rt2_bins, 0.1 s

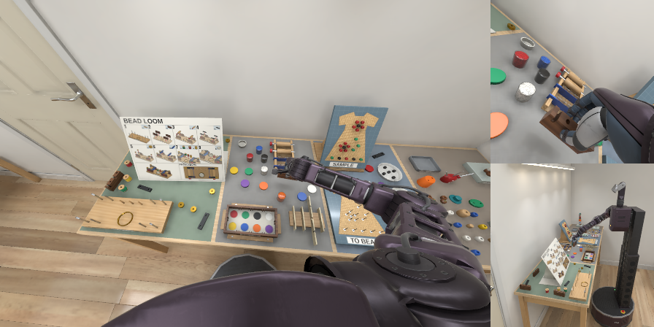R 470 -247 93, 0 0 -100, 94 -33 0, 13, tips 13 25 104, 20 50 105, 5 51 105, -8 34 48, -18 34 44. Base. Head -8 55. Camera 122 -13 702, 57 -8 -82, -14 -99 0

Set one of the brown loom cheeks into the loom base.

0 128 128 136 128 128 128 255 128 128 128 128 128 128 128 128 128 127 129 127 128 129 127 128 128 128 128 128
